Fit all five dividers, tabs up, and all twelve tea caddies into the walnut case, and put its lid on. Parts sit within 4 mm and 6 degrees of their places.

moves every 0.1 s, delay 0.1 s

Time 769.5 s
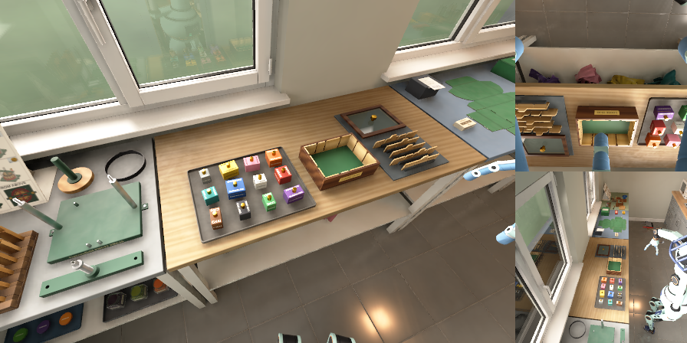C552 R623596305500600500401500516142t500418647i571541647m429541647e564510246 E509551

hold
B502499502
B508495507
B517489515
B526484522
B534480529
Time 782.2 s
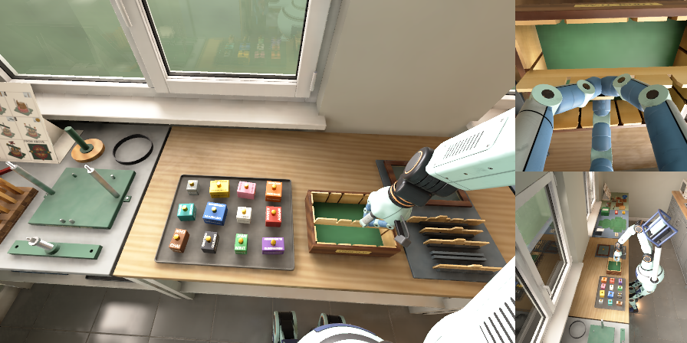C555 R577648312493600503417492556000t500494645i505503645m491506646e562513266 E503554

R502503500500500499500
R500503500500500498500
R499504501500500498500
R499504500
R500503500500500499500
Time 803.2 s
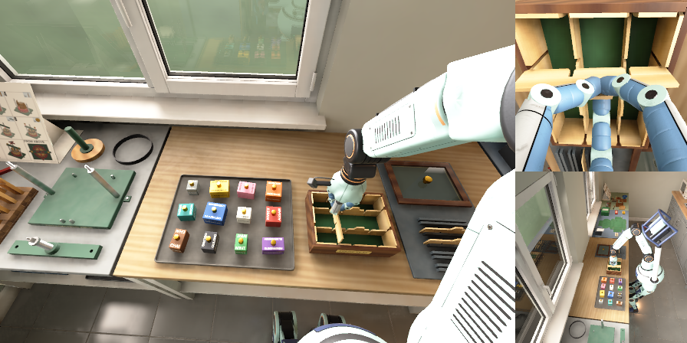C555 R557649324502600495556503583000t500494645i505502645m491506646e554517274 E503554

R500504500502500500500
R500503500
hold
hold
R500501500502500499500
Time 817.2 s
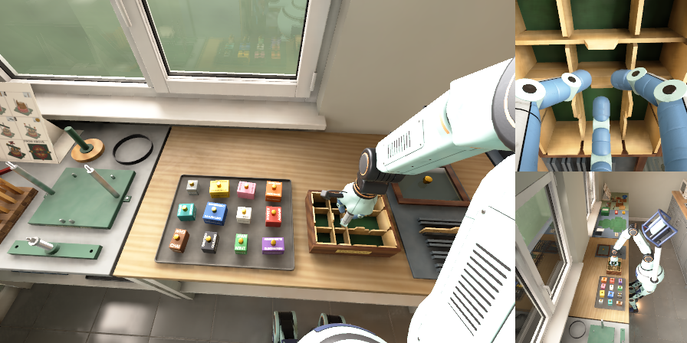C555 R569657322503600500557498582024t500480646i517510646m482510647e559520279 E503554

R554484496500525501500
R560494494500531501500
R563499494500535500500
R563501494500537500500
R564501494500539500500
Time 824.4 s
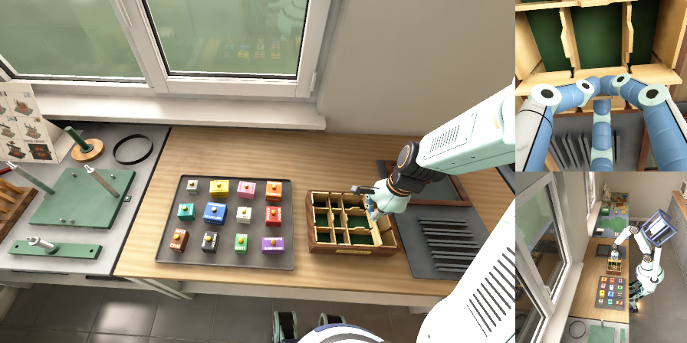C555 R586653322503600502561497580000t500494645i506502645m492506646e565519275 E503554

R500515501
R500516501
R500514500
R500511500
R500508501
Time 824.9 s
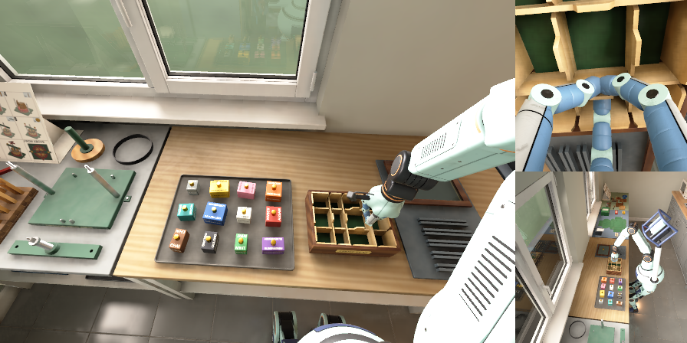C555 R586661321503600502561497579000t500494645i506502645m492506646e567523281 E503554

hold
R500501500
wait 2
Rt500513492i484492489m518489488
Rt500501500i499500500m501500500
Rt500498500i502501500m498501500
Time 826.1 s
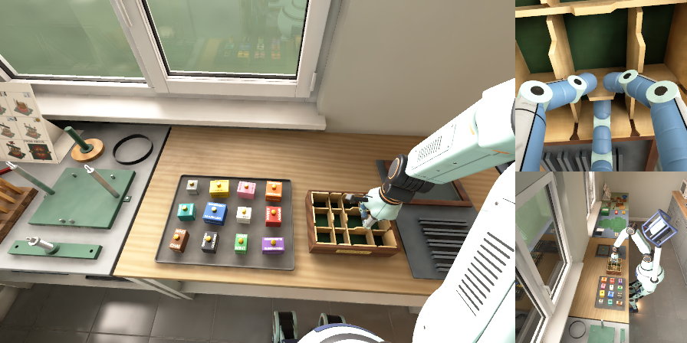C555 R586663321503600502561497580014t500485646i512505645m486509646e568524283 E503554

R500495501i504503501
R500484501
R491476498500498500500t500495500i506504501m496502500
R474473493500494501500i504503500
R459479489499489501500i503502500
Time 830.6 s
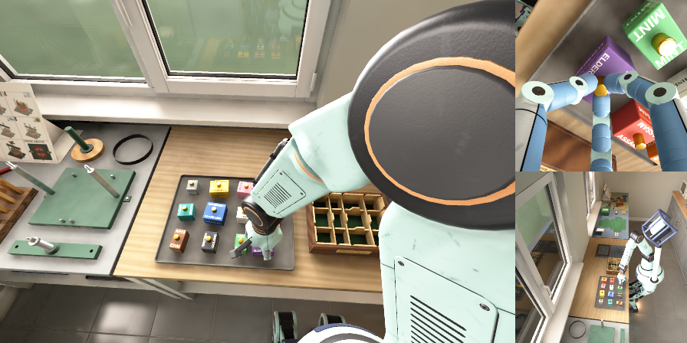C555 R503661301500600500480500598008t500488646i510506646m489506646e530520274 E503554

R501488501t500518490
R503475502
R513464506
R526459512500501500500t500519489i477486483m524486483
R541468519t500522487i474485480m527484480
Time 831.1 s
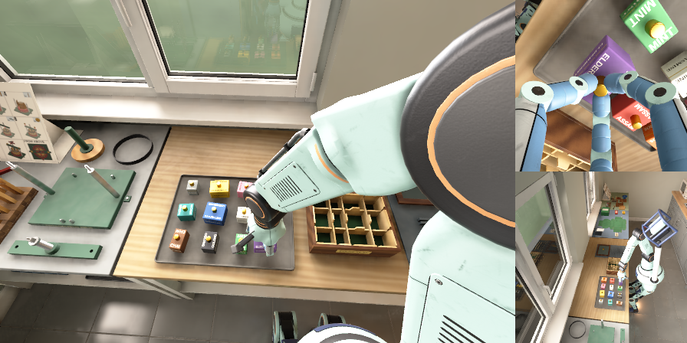C555 R506652302500600501480499598008t500487646i510506646m489506646e536515267 E503554

R552482524499502499500t500524484i471483476m529482476
R557493527t500525484i470483475m530482475
R559498528500502499500
R559500527
R559501527500502498500
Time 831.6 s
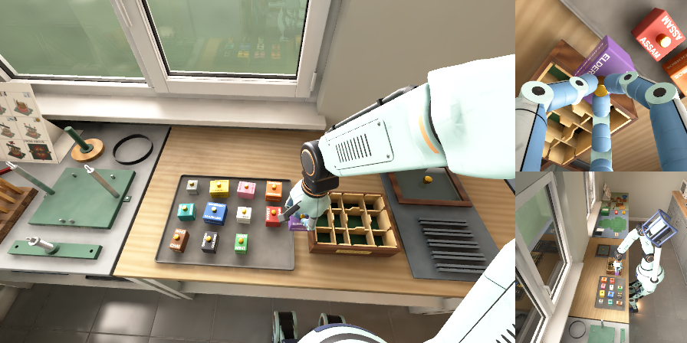C555 R533642315499600500484500599008t500488646i510506646m489506646e548511262 E503554

R559501528
R560501528500501499500
R558501527500501499500
R553502525500501498500
R542504519
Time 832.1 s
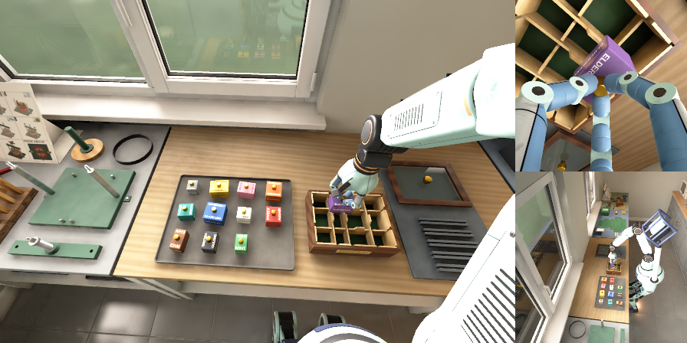C555 R565642330499600499486501599008t500488646i510506646m489506646e557516271 E503554

R527506512501501499500
R513504506
hold
R500500500500500499500
hold
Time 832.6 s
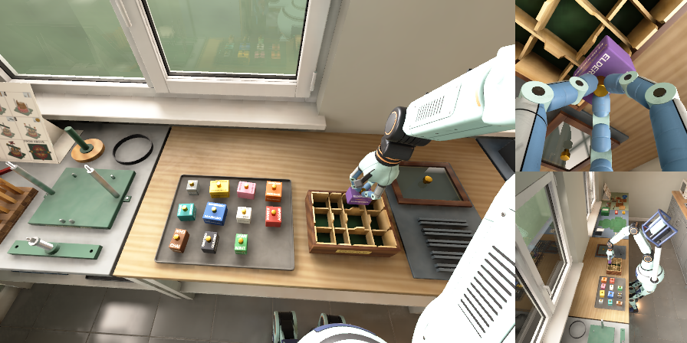C555 R578643336500600500487500599008t500488646i510506646m489506646e562519277 E503554

R500501500
R499502500
R499504500501499500500
R500509500i471482475m530481475
R500514500
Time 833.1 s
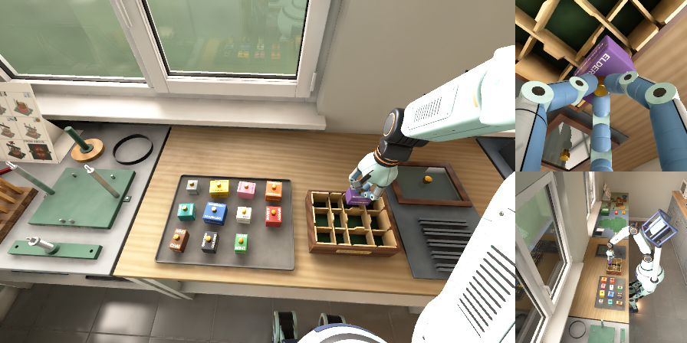C555 R578644336501600500487500599008t500488646i510506646m489506646e562519277 E503554

R500518500
R500521500
R500522500
R500521499
R500517499
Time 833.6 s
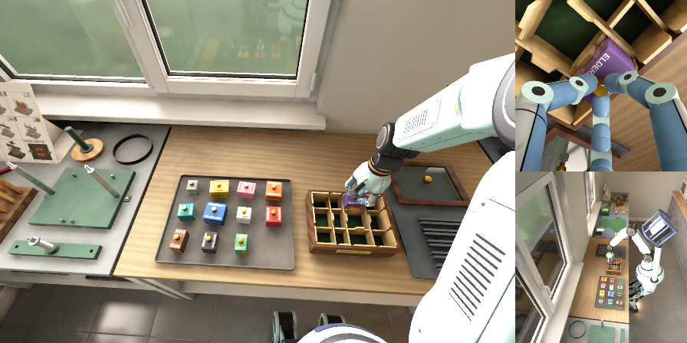C555 R578655336501600500486500599008t500488646i510506646m489506646e563524284 E503554

R500513500t500519489i477486483m524485483
R500508500t500507496i491495495m509495495
Rt500499500i501500500m499501500
Rt500497500i502502500m497502500
Ri502502500
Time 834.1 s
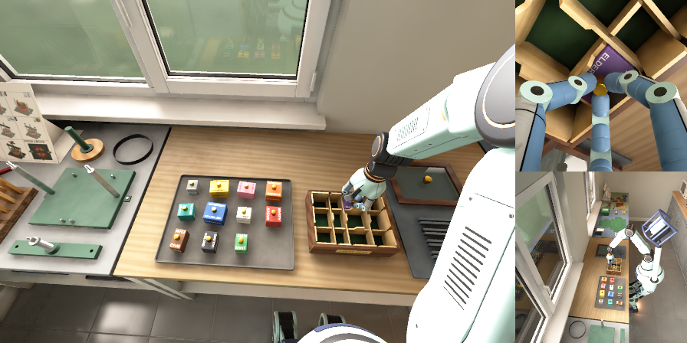C555 R578660336501600501486500599010t500486646i511506646m489506646e564527287 E503554

hold
Rm498503501
Rt500497500i500500499m497504501
Rt500497501
Ri499499499m496505502
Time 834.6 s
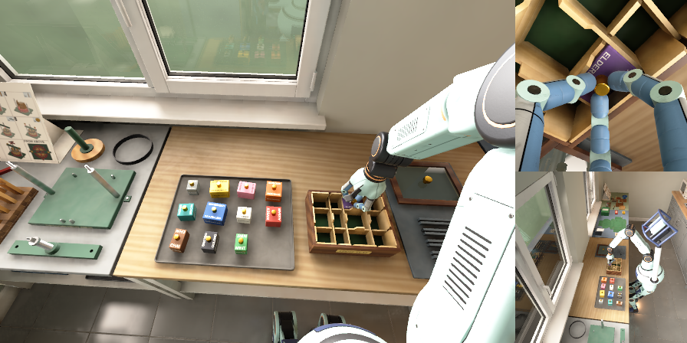C555 R578660336501600501486500599013t500486645i514508646m488505645e564527287 E503554

Rt500496501
Rt500496502m495506503
Rm495507503
R500499500t500495502
R499490500m495508503
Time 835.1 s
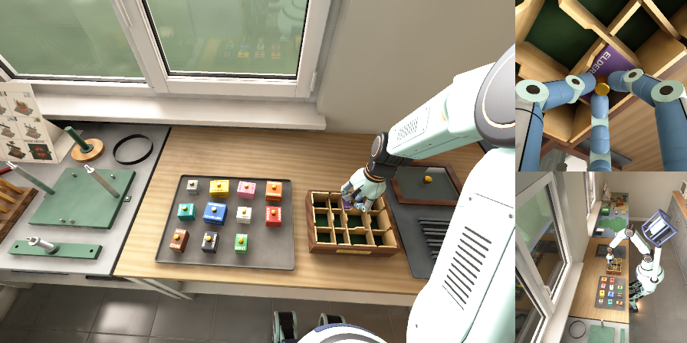C555 R578660336501600501487500599013t500486645i514508646m488505645e564527287 E503554

R494481499499499500500t500489502i504502500m489511503
R477479497500495500500t500493501i505503501m491507501
R458483494500490500500t500497500i506503501m496500499
R447490493500487500500m501497499
R443497493499485501500t500501500
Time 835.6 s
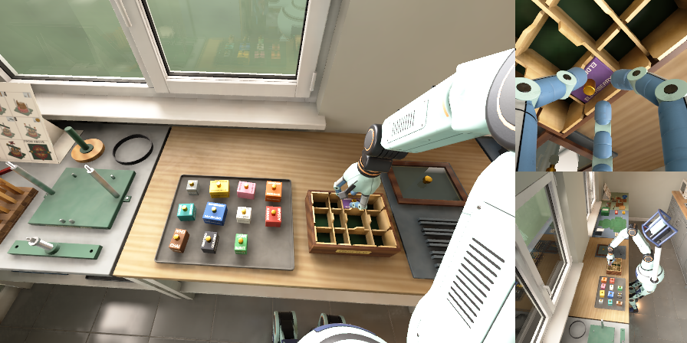C555 R568652334501600501479500598031t500476647i518510646m478515647e559521281 E503554

R441500492499483501500i501501500
R441500492500482501500
R441500492500482501500
R440501492500483501500
R444503492500486501500
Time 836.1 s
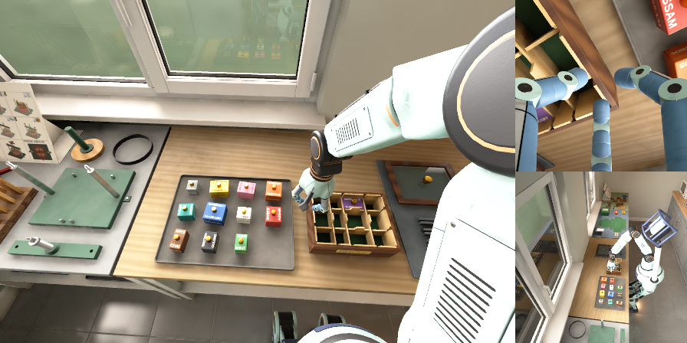C555 R536651330501600500449500586030t500477647i520511646m480512647e546519278 E503554

R449505493499488501500
R463508495499492501500
R478510498500496502500
R491508499
hold
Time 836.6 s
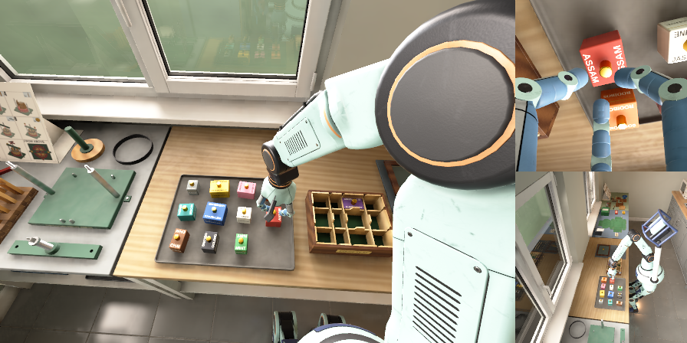C555 R513655327501600500434500575030t500477647i520511646m480512647e536522280 E503554

R500500500500500500500
R501500500
hold
hold
hold
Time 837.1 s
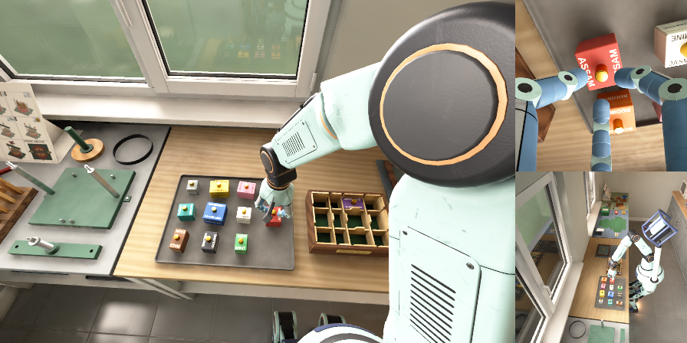C555 R512655326500600500434500575030t500477647i520511646m480512647e536522281 E503554

R499506500500499500500
R498512499t500505500i496498500m504497500
R499514499
R500512500t500505500m505497500
R500507500t500505500i496498500m505497500
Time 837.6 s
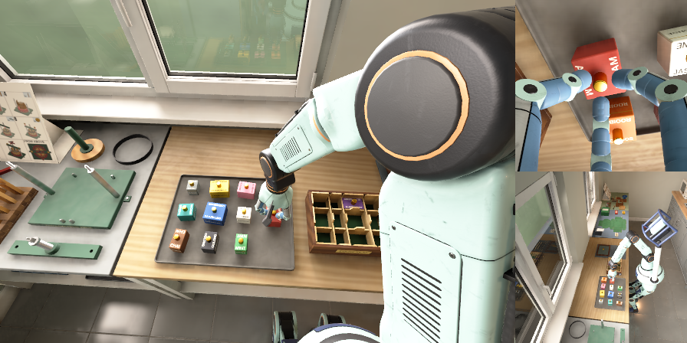C555 R512660326500600500433500574022t500481647i517510646m483510647e535525283 E503554

Rt500505500i496498500m505497500
Rt500505500i496498500m505497500
Rt500505500i496498500m505497500
Rt500500499i496498500m501500499
Rt500502499i499499500m503498499
Rt500512494i487492492m515491491
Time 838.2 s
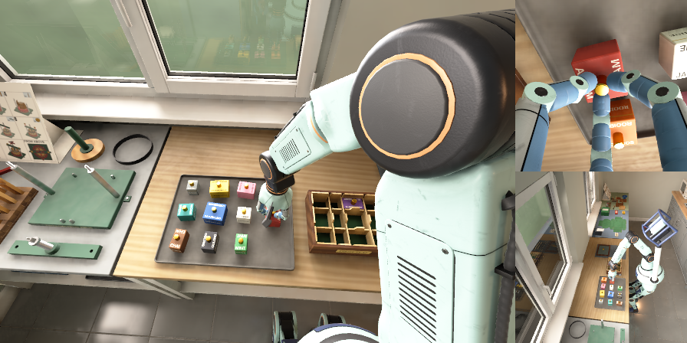C555 R512661326500600500433500574012t500486647i512507647m488508648e534525284 E503554

Rt500521489i478487485m525485483
Rt500521488i477487483m525485481
hold
hold
R500489500
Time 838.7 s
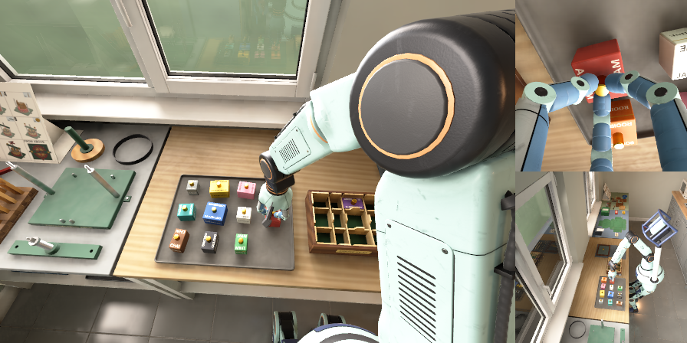C555 R512661326500600500433500574008t500488646i511507646m490507647e534526284 E503554

R502476499500503500500m524484482
R511466495500518500500
R521461490500535500500t500521488i477486483m525483481
R530467485500546500500t500523485i474485479m528482477
R537481481499549499500t500525483i471483476m531481473
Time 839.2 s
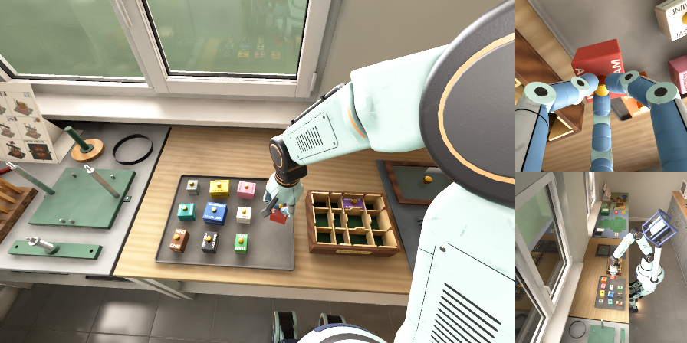C555 R518646323500600501464499593008t500488646i511507646m490507647e540517274 E503554

R540491481499549499500t500527483i470482475m532480472
R540497480500549499500t500526483
R543500479500550499500
R543501479499547499500
R534502483499533499500
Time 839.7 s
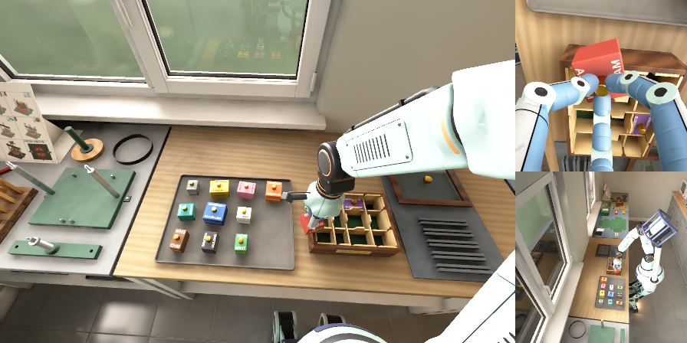C555 R541642312500600500555500584008t500489646i511507646m490507647e549511261 E503554

R523504488500519499500
R512504494500509499500
hold
hold
hold
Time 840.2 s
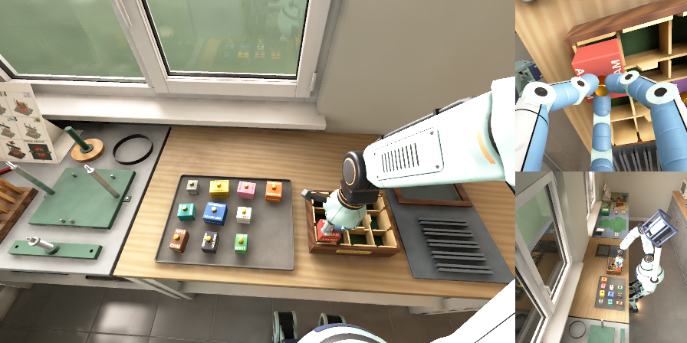C555 R550644308501600499575500566008t500489646i511507646m490507647e552510258 E503554

R500501500499499499500
R500503500499498499500
R499509500
R500514500
R500517500m531479472
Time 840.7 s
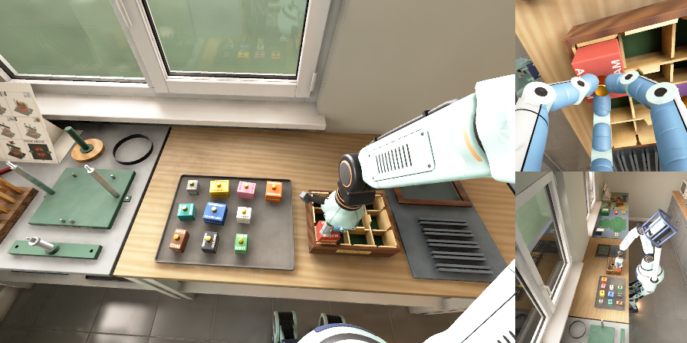C555 R550646308502600498573500568008t500489646i511507646m490507647e552511261 E503554

R500520500
R500521500
R500521500
R500518500
R500514500t500520488i476486482m525483480
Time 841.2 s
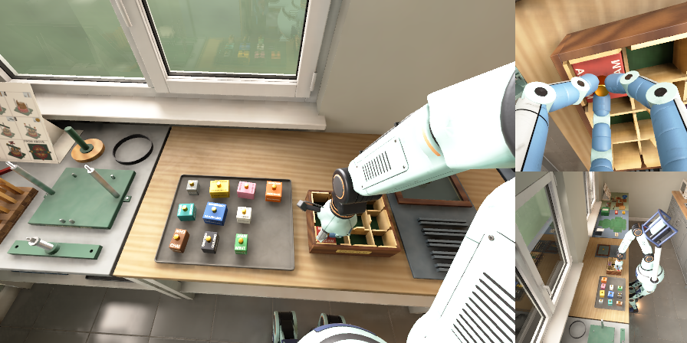C555 R550658308502600498573500568008t500489646i510507646m490507647e551516271 E503554

R500507500t500507497i491495495m509494495
Rt500499500i501500500m499500500
Rt500497500i503501500m498501500
Rt500496500i503502500m497502500
hold
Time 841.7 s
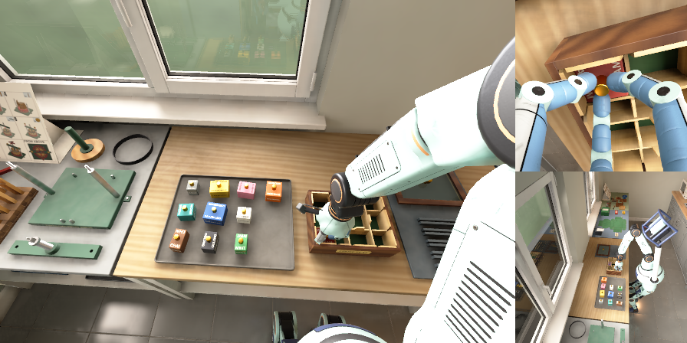C555 R550660308502600498574500568013t500486647i513508646m487508647e551518275 E503554

Rt500498500
Rm498501500
Rt500499500
Rt500499500i501500500
Rt500499500
hold
Rm500499499
R500498500
R498488502500499500500
R495479506500495500500t500495500i505502500m495503500
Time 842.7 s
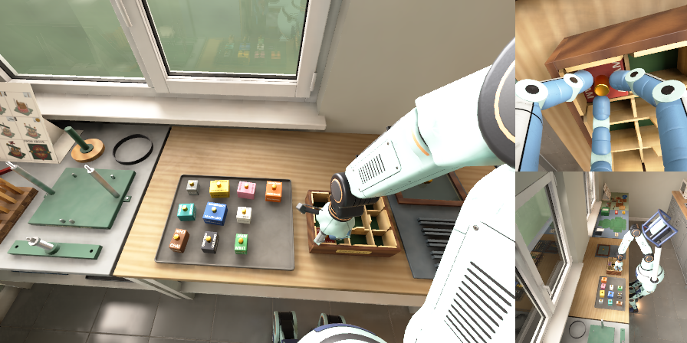C555 R550660308502600498573500568019t500482647i515509646m485509646e551517275 E503554

R484479519501478500500
R474485531500460501500
R470492536500451501500
R471498535500449501500
R472500533500449501500
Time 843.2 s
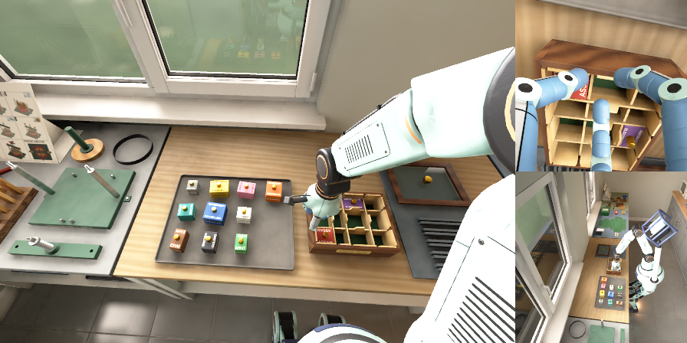C555 R540651319502600500530500595029t500477647i520511646m480512646e548516272 E503554

R473500531500449501500
R474500531500449501500
R473501533500449501500
R471502535500450501500
R470504535500452501500
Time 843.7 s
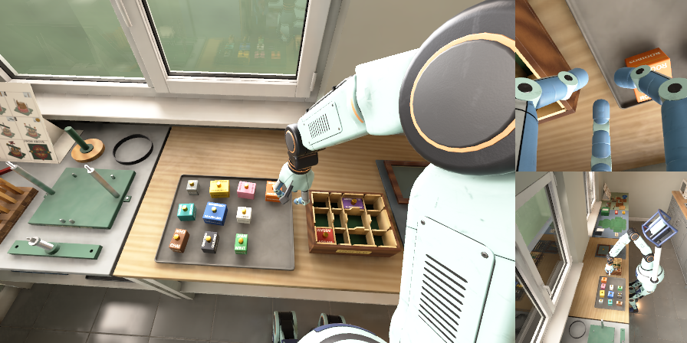C555 R524651337501600500438500578030t500477647i520511646m480512646e541523283 E503554

R477509527500466500500
R485511518501480500500
R493507509501492501500
R498502503
R500500500500500500500
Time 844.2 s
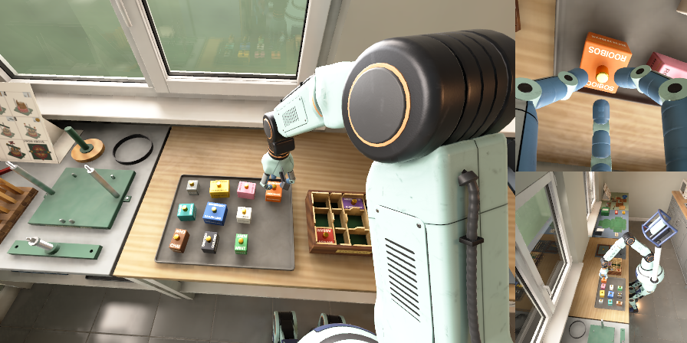C555 R514655350500600500406500534030t500477647i520511646m480512646e536532292 E503554

hold
hold
R500506500500501500500
R499512500t500505500i496498500m504498500
R499514500500501500500
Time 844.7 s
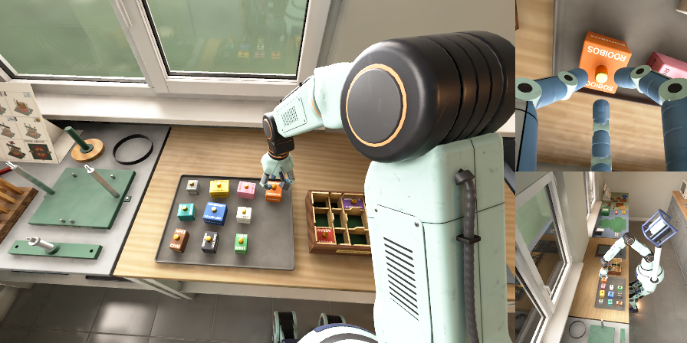C555 R513656350500600500406500535030t500477647i520511646m480512646e535532293 E503554

R499513500t500505500m504498500
R500507500t500505500i496498500m504497500
Rt500505500i496498500m504497500
Rt500505500i496498500m504497500
Rt500505500i496498500m504498500
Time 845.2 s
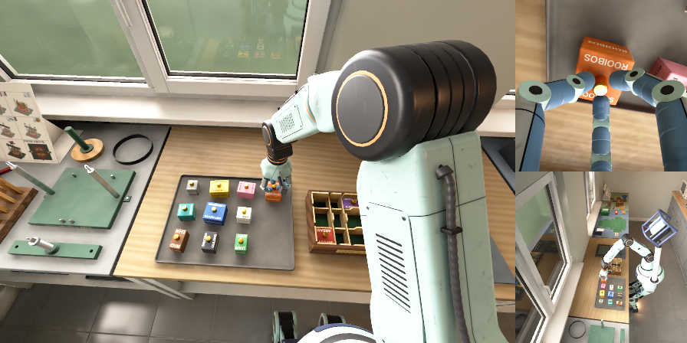C555 R513661350500600500407500536016t500485647i515508646m485508647e534535295 E503554

Rt500501500i496498500m505498500
Rt500505498i495497498m506497497
R500499500t500515491i482490488m518489487
R500491500t500524484i472484477m529483476
R501480499t500526482i469482473m531482473
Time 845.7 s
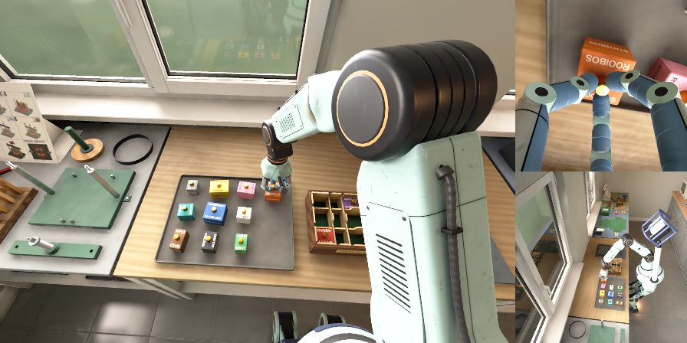C555 R513661350500600500407500536010t500489647i512507646m488507646e535535295 E503554

R508467494t500525483i470483474m530482474
R517460487500499500500t500524484i470483475
R530465478500498500500m530482475
R540478471500498500500
R546488468499498500500
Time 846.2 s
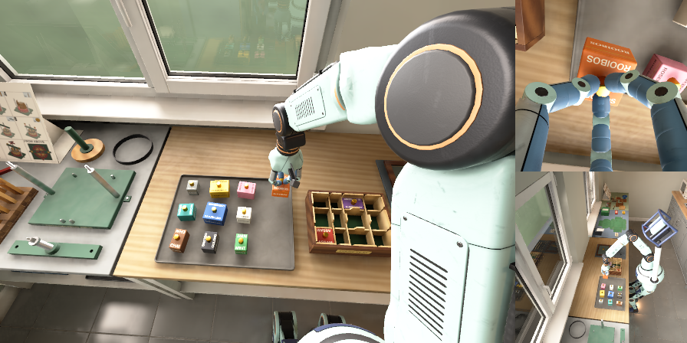C555 R521645345500600500406500534008t500490645i511506646m489506646e541523283 E503554

R547496467499498500500
R545500468
R542501470500498499500
R532503477
R520505485
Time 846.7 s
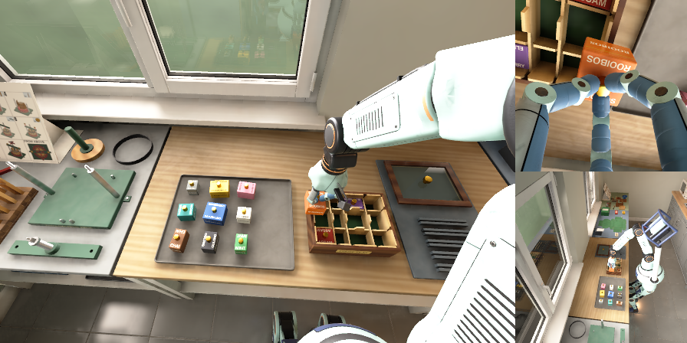C555 R545642327499600501405499531008t500490645i511506646m489506646e551514269 E503554

R509503494
hold
R500500500
R500500500499500500500
R500500500
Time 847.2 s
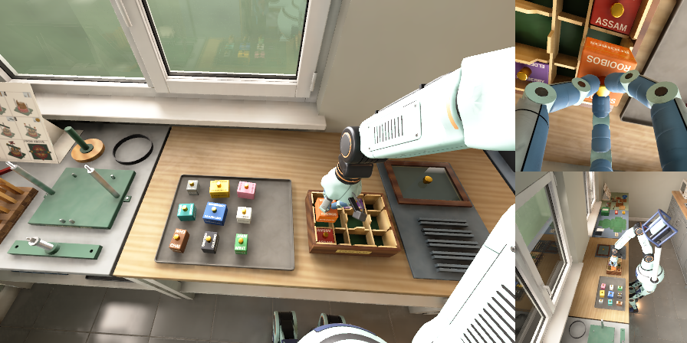C555 R551643323500600500405500530008t500490645i511506646m489506646e552514267 E503554

hold
hold
R500502500
R500505499500499501500
R500510499
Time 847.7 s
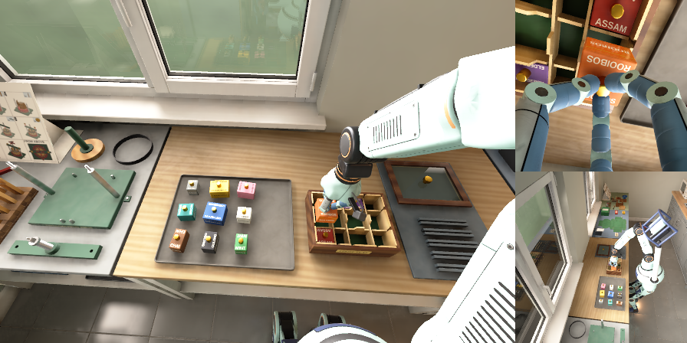C555 R551644323500600500405500530008t500490645i511506646m489506646e552514268 E503554

R500514500
R500518500i469484474
R500520500
R500522500
R500520500
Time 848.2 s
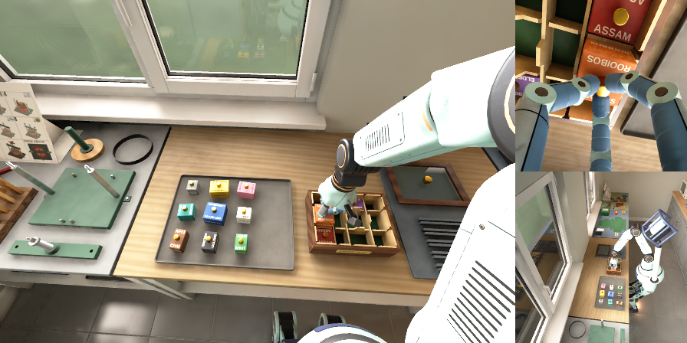C555 R551653323499600499404499530008t500490645i511506645m489506646e553517275 E503554

R500518500
R500514500501500500500t500518489i476487482m524486482
Rt500506497i491495495m509495495
R500501500t500499500i501500500m499500500
Rt500497500i502501500m498501500
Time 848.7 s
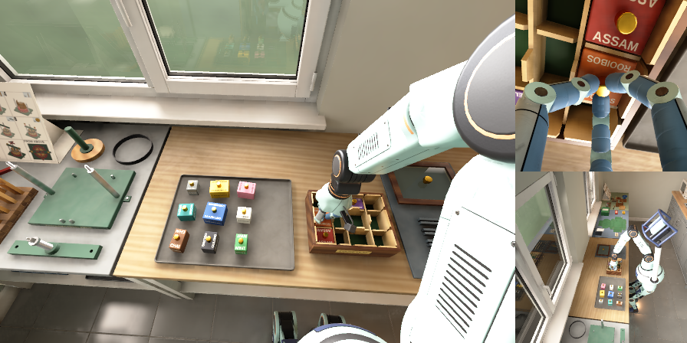C555 R551660323499600500404499530009t500489646i512507646m488507646e553521281 E503554

Rt500496500i503502500m497502500
hold
hold
Rt500498500
Rt500497500i501500500
Rm499501500
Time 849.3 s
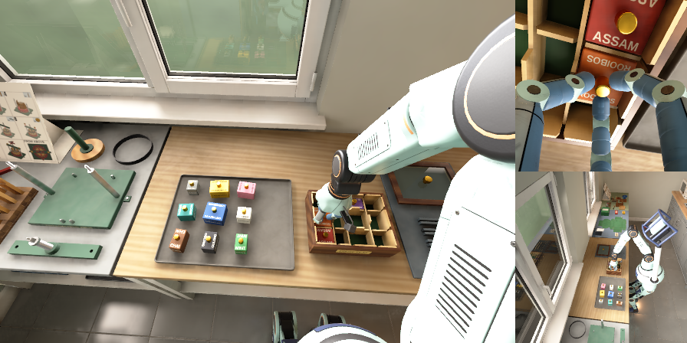C555 R551660323499600500404499530018t500484646i515509646m485509646e553521281 E503554

hold
Rt500499501i501501501
hold
R500498500
R499490499
R494481498t500496500i504502500m496502501
R477479493500501500500
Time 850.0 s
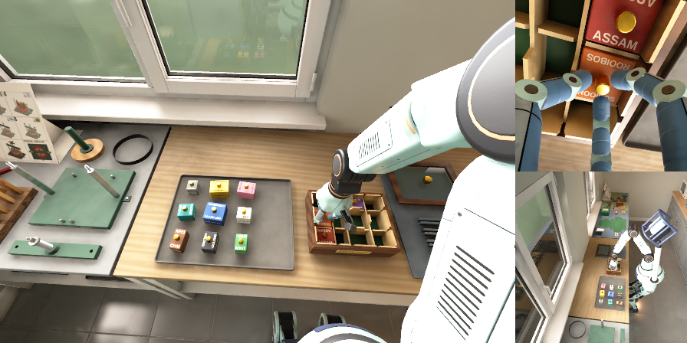C555 R551659323499600500404499530022t500481647i516510647m484510646e552520280 E503554

R459483488500503500500m497502500
R448490484500504500500
R444497483499505500500
R442500483499505500500
R442501483500505500500
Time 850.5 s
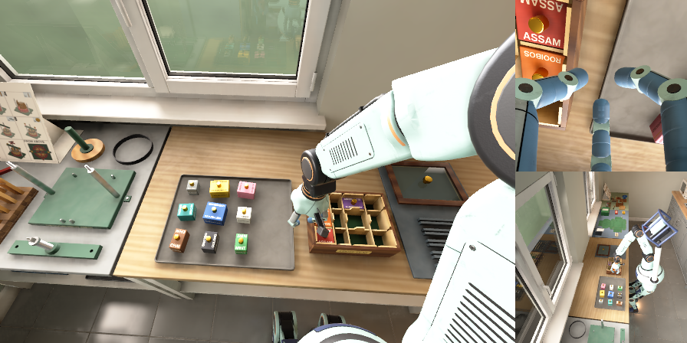C555 R529651316500600500406500535030t500477647i520512647m480512646e545516271 E503554

R442501483500505501500
R442501483500505501500
R444502483500504501500
R449505484499504501500
R463509489
